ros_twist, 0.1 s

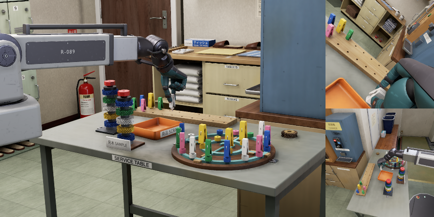R 711 51 124, 1 0 -100, 96 29 1, 0, tips 15 37 121, 16 63 122, 7 33 70, -8 28 64, -17 31 57. Base. Camera -477 -1365 542, 61 75 -24, 77 -63 -3

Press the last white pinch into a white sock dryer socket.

twist: {linear: {x: -0.076, y: -0.225, z: -0.014}, angular: {x: 0.00, y: 0.00, z: 0.00}}
gripper: {position: 0.000}
thumb: {thumb_x: 0.000, thumb_y: 0.000, thumb_z: 0.000}
index: {index_x: 0.000, index_y: 0.000, index_z: 0.000}
middle: {middle_x: 0.000, middle_y: 0.000, middle_z: 0.000}
ring: {ring_x: 0.000, ring_y: 0.000, ring_z: 0.000}
little: {little_x: 0.000, little_y: 0.000, little_z: 0.000}
cmd_vel: {linear: {x: 0.000, y: 0.000}, angular: {z: 0.00}}
